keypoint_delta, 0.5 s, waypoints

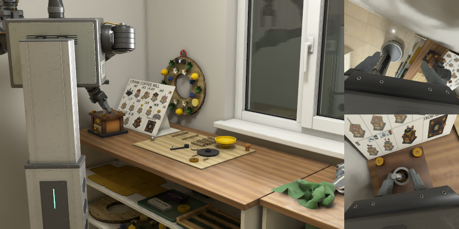R -372 524 2395, 43 84 33, 61 0 -79, 45. L -776 102 2150, 0 100 -1, 61 1 80, 110. Base. Camera 666, 0 23 97, 100 1 0

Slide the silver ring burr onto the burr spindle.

R501507499504501493492502509 L501500502499500500499500500 B500500500
